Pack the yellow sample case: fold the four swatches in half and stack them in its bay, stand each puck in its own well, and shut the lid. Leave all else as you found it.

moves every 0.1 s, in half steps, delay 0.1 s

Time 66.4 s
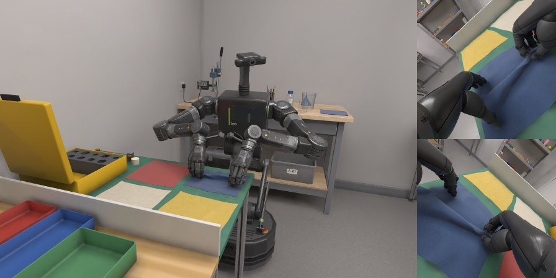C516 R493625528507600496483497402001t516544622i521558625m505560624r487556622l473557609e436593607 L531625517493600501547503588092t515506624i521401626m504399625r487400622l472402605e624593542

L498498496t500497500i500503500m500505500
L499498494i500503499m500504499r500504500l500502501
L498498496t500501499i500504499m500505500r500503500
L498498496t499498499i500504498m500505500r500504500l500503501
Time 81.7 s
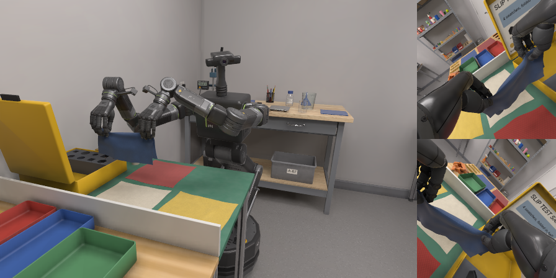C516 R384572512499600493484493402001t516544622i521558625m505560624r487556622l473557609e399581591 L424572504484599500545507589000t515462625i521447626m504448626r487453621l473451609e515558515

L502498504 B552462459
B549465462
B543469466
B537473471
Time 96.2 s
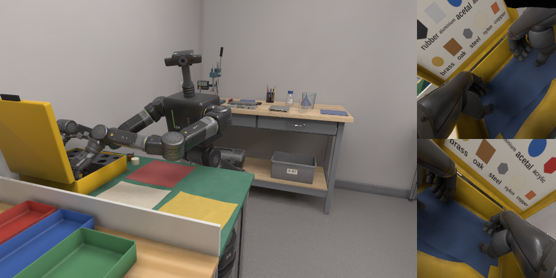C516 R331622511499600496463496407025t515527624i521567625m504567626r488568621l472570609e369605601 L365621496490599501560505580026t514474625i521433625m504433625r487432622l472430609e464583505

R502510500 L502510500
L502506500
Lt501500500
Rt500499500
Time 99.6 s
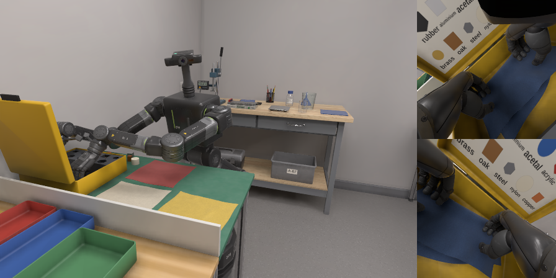C516 R331623509499600497470497405025t514527625i521567625m504567626r488568621l472570609e369603599 L367622498490599501554505584020t516471624i521436625m504436625r487441622l472439609e464584506

R510498497t502500500 L500486500t499503500i500497500m500497500r500492500l500492500
R508500499 L498490502
Rt502499500 Li500497500r500492500l500492500
hold
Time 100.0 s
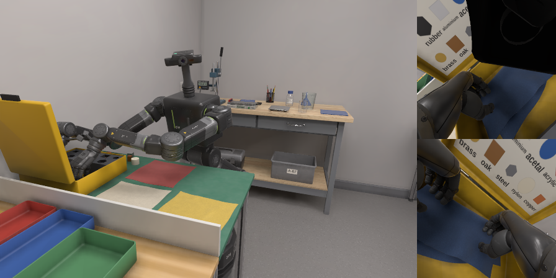C516 R333623508499600497470497405025t515527624i521567625m504567626r488568621l472570609e370603599 L366620498490600500554505584025t515474624i521433625m504433625r487433622l472432609e463583506

hold
hold
R502494500 L504496500
R502490500
R502486500t500498500
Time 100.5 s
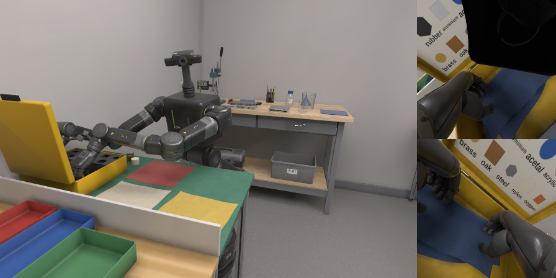C516 R333622508499600497470497405026t516526625i521567625m504567626r488568621l472570609e370603598 L366620498490600500554505584026t515474624i521433625m504433625r487432622l472430609e463583506

R504482500t499500500 L502494500
R502484500
R502488500t499500500m500501500 Lm500499500
R502492500
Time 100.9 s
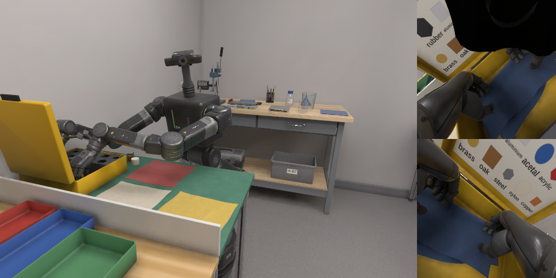C516 R333620508499600497470497405026t515526625i521567625m504567626r488568621l472570609e369602598 L366620498490600500554505584026t515474624i521433625m504433625r487432622l472430609e463583506

R502494502t500499500i500501500m500502500r500501500l500501500 Lt500502500i500498500m500498500r500499500l500498500
Rt500499500 L502498502500502500500e500494500
R500498504t500498500i500503500m500502500r500502500l500502500 L502498504t500503500i500497500m500497500r500497500l500497500
R498498504498500500500t500498500m500502500r500502500l500503500 L499496506498504502500t501503500i500497500r500497500l500497500
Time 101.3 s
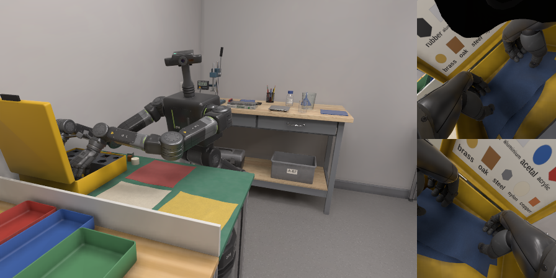C516 R332620508499600497470497405029t515525625i521569625m504569626r488569621l472571609e369602598 L366620499490600500554505584030t514476624i521431625m504431625r487431622l472428609e463582506

R495500506t500498500r500502500 L499498508i500497500m500497500r500497500
R495498506498502502500t500496500i500503501m500504500r500504500l500504500 L497498508498504500500t500504500i500496500m500496500r500496500l500496500
R495496506t500498500i500502500m500502500r500502500l500502500 L497498510500506500500m500497500r500497500l500497500
R495496508t500494500i500506500m500505500r500506500l500505500 L497498510500508500500t500507500i500494500m500494500r500493500l500494500
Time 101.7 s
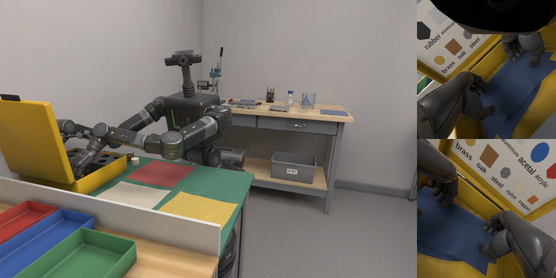C516 R331620509498600496469495405036t515522625i521572626m504573626r488573621l472575609e369603599 L365620500490599500557506582038t515480624i521426625m504426625r487426622l472424609e463582506

R493498509498500502500t500499500i500501500m500501500r500501500l501501500 L497498512500508500500t500503500i500498500m500498500r500498500l500498500
R491498509t500494500i500506500m500506500r500506500l501506500 L495498512498508500500t500507500i500493500m500493500r500493500l500493500
R491498509498502500500t500498500i500501500m500501500r500501500l500501500 L495498514498506502500t500502500i500498500m500498500r500498500l500498500
R493498509498502500500t500493500i500507500m500507500r500507500l500506500 L497498514498506502500t500507500i500493500m500493500r500493500l501493500
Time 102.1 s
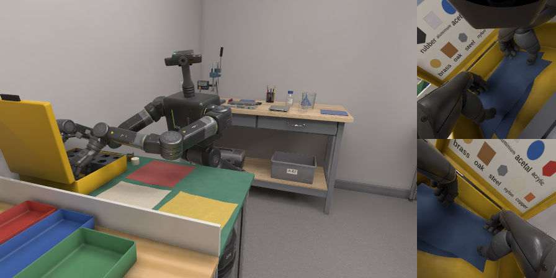C516 R329620511498600494468494405045t515517625i521577626m504577626r488578621l473580610e368603601 L364620502490599499561507579050t515486624i521421625m504420625r487420622l472418609e462582507

R493500509t500499500i500501500m500501500r500501500l500501500 L497500514498508500500t500502500i500498500m500499500r500498500l501499500
R493500507498500502500t500494500i500506500m500506500r500506500l500506500 L495500512498508500500t500507500i500493500m500493500r500493500l500494500
R491498507t500498500i500501500m500501500r500501500l500501500 L495498512500508500500t500502500i500499500m500498500r500499500l500499500
R493498507498500502500t500493500i500507500m500506500r500506500l500506499 L497498510500506500500t500507500i500494500m500493500r500494500l500494499
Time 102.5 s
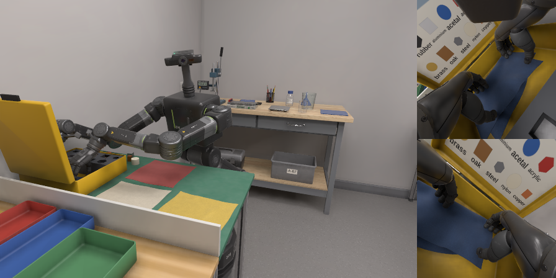C516 R327620513498600493468493406054t515512625i521581626m504581626r488582621l472584610e368604603 L362620505490599499565507575061t515491624i521415625m504415625r487415622l472412609e461582508

R493496507498502502500t500492500i500508500m500508500r500508500l501504500 L499498510500506500500t500510500i500490500m500490500r500491500l500492497
hold
L502498502500502502500
Rl500503499 Li500499500
